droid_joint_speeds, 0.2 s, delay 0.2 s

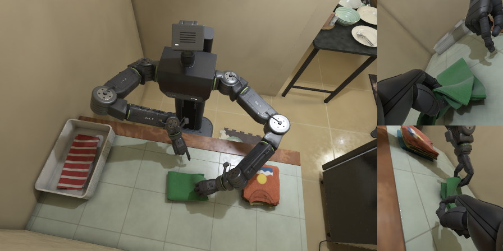R joints 112 20 -114 128 56 -55 86, 396 45 909, -1 0 -100, 80 60 -1, 0, tips 28 66 79, 24 92 102, 4 34 54, -9 31 50, -19 31 46. L joints 90 55 -98 91 130 -43 -54, 562 163 919, 9 -25 -96, -33 91 -27, 5, tips 13 -33 103, 19 -50 106, 4 -51 105, -11 -46 102, -23 -46 92. Torso joints 646. Base. Camera 760 122 1909, -46 -7 -89, -18 98 2

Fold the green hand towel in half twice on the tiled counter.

[-0.03, -0.16, -0.02, -0.33, 0.11, 0.13, -0.15, 1.00, 0.000, 0.000, 0.000, 0.000, 0.000, 0.000, 0.000, 0.000, 0.000, 0.000, 0.000, 0.000, 0.000, 0.000, 0.000, -0.06, 0.01, 0.01, -0.01, 0.00, 0.02, -0.05, 1.00, 0.000, 0.000, 0.000, 0.000, 0.000, 0.000, 0.000, 0.000, 0.000, 0.000, 0.000, 0.000, 0.000, 0.000, 0.000, 0.001, 0.000, 0.000, 0.00]
